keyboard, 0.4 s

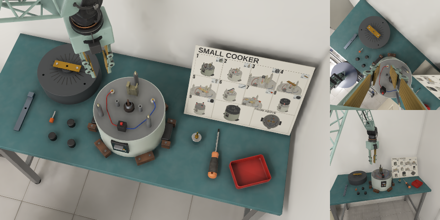R -211 1083 680, -1 100 1, 94 0 35, 40. Base. Camera 2141, 0 90 44, 100 0 0

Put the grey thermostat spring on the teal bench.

> d67 f8 s57 q9
